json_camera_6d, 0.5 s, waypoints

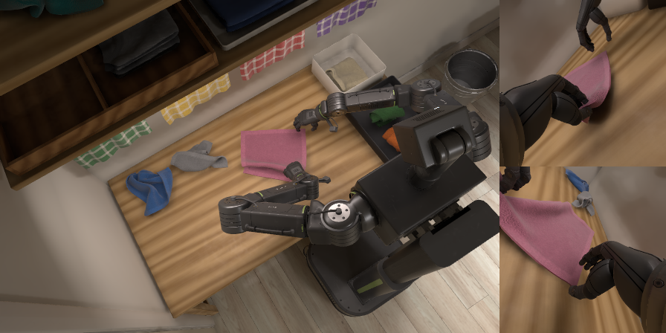R 224 -149 1582, 5 36 93, -100 -3 7, 42, tips 12 12 105, 18 67 105, 3 67 106, -11 67 102, -23 69 92. L 179 31 1510, 6 29 96, 40 87 -29, 3, tips 15 -33 102, 18 -49 105, 3 -49 104, -10 -44 102, -24 -46 91. Base. Camera 2288, -10 -36 -93
{"right": {"position": [0.224, -0.149, 1.582], "rotation": [-0.056, 0.932, -0.359, -0.997, -0.034, 0.067], "gripper": 0.042, "thumb": [0.012, 0.012, 0.105], "index": [0.018, 0.067, 0.105], "middle": [0.003, 0.067, 0.106], "ring": [-0.011, 0.067, 0.102], "little": [-0.023, 0.069, 0.092]}, "left": {"position": [0.179, 0.031, 1.510], "rotation": [0.915, -0.400, 0.062, 0.400, 0.870, -0.288], "gripper": 0.003, "thumb": [0.015, -0.033, 0.102], "index": [0.018, -0.049, 0.105], "middle": [0.003, -0.049, 0.104], "ring": [-0.010, -0.044, 0.102], "little": [-0.024, -0.046, 0.091]}, "base": [0.000, 0.000, 0.000]}

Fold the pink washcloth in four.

{"right": {"position": [0.209, -0.139, 1.614], "rotation": [-0.019, 0.931, -0.364, -0.999, -0.007, 0.034], "gripper": 0.042, "thumb": [0.012, 0.011, 0.104], "index": [0.018, 0.067, 0.106], "middle": [0.003, 0.067, 0.106], "ring": [-0.011, 0.067, 0.102], "little": [-0.024, 0.069, 0.092]}, "left": {"position": [0.179, 0.031, 1.510], "rotation": [0.915, -0.399, 0.062, 0.399, 0.870, -0.288], "gripper": 0.000, "thumb": [0.014, -0.041, 0.099], "index": [0.017, -0.042, 0.103], "middle": [0.003, -0.048, 0.103], "ring": [-0.010, -0.044, 0.102], "little": [-0.024, -0.046, 0.091]}, "base": [0.000, 0.000, 0.000]}
